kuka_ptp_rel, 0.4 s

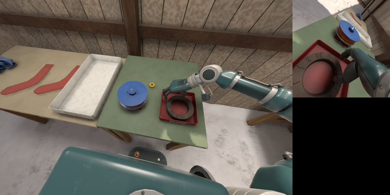R joints 82 56 -95 112 108 -52 -46, 441 -82 900, 0 1 -100, -2 100 1, 68, tips 15 5 124, 23 88 125, 7 88 125, -10 40 66, -22 39 60. Torso joints 677. Base. Camera 121 10 1383, 51 11 -85, 20 -98 0

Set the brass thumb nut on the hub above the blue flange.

PTP_REL {A1 -2.53, A2 -1.35, A3 0.21, A4 -2.69, A5 1.46, A6 -0.96, A7 -6.42}
